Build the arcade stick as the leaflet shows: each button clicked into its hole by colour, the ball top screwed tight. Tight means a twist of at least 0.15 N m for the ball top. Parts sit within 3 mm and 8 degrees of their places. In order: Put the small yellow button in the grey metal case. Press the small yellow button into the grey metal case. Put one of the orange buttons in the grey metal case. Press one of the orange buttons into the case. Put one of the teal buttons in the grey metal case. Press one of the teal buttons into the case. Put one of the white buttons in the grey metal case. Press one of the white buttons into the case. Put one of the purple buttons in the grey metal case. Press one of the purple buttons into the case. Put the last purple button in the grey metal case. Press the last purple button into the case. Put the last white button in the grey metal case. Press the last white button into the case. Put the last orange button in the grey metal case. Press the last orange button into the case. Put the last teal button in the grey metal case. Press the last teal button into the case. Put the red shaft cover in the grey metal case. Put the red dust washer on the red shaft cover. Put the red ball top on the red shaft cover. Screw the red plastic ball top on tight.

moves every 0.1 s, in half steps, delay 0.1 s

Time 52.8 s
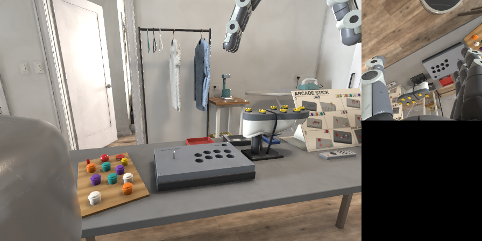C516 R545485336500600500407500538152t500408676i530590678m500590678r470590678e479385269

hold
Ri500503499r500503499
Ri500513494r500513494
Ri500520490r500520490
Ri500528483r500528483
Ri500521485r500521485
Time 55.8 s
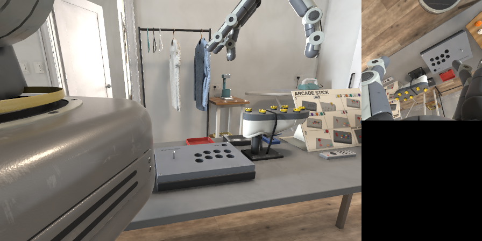C516 R548489357500600500408500539137t500418677i530623659m500579679r470623659e486385288

R455534525500506500500t500507499m500489499
R451536526500506500500t500507500m500488500
R449536527500504500500t500507500m500487500
R449536527501504502500t500508500m500487500
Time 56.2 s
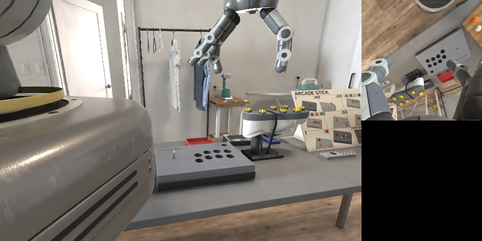C516 R537497363500600499410501544113t500427676i530623659m500563678r470623659e485385290

R449536527502506501500t500509500m500488500
R450534529502506499500t500509500m500488500
R449534527500506500500t500509500m500488500
R449536527500504500500t500509500m500488500
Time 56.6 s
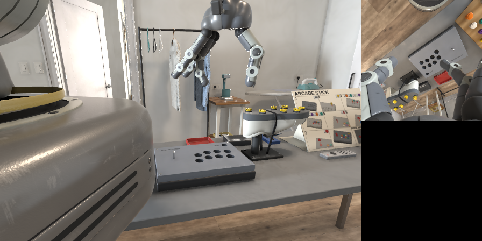C516 R525505369500600500412500548089t500436676i530623659m500548678r470623659e486386293

R449536527500504500500t500510500m500488500
R450534529502506499500t500510500m500488500
R450536529502506501500t500510500m500489500
R449536527501506502500t500511500m500495500
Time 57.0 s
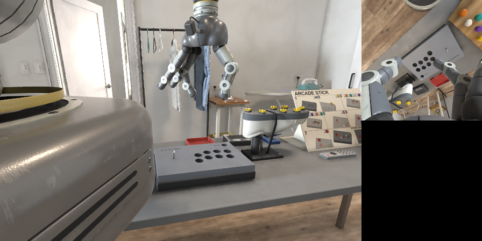C516 R514513375500600500415500552064t500447676i530623659m500534678r470623659e488387298

R449536527500506500500t500512500m500496500
R450534529502504499500t500512500
R449536527502504499500t500512500
R449536527500506500500t500504500
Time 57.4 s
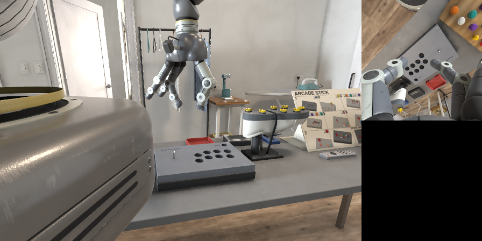C516 R503521381500600500417500555046t500460676i530623659m500529678r470623659e490390305

R449536527501506502500t500507498i500500499m500488497r500500499
R450536529502506501500t500504499i500502498m500500501r500502498
R450536529502504499500t500505500m500502501e509518539
R449536527500504500500t500504501
